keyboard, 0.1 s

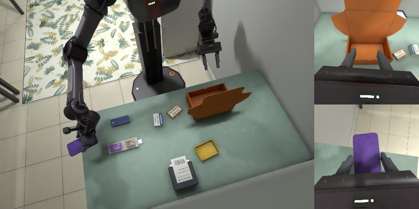R -434 929 242, -50 83 -26, -47 0 88, 71. L 242 857 625, 15 54 -83, -98 0 -17, 54. Base. Camera 1070, -5 90 43, 100 6 0

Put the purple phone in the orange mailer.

R> d9 r1 w4 q4 x10
